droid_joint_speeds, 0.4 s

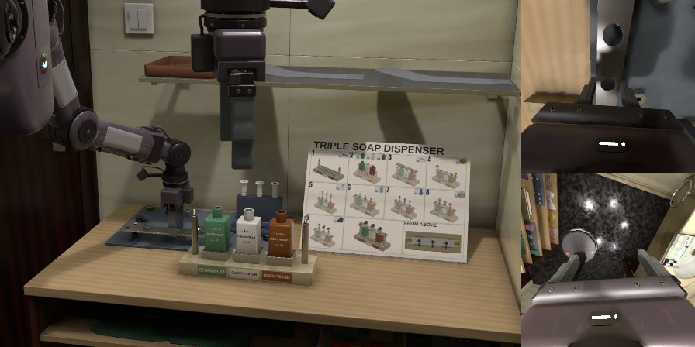R joints 0 135 -5 104 -71 42 109, 391 -468 537, 0 0 -100, 0 -100 0, 110. L joints 9 24 46 49 -27 -71 -44, 354 604 47, 0 1 -100, 33 94 0, 44. Torso joints 927. Base. Camera 306 -1223 721, 14 95 -28, 99 -15 1

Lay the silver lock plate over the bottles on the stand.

[-0.01, 0.00, 0.01, 0.00, 0.00, 0.00, 0.01, 0.00, 0.10, -0.29, -0.09, 0.63, -0.07, -0.52, 0.26, 0.66, 0.000, 0.000, 0.000, 0.000]
